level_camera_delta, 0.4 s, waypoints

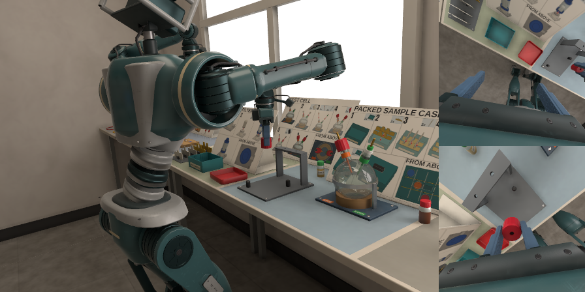R 142 272 1182, -2 100 3, -4 3 -100, 36. L -105 69 1374, 0 100 0, 72 0 -70, 110. Base. Camera 448, -2 23 97, 100 9 0

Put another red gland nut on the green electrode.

R587441412514488504464 L500500500 B500500500
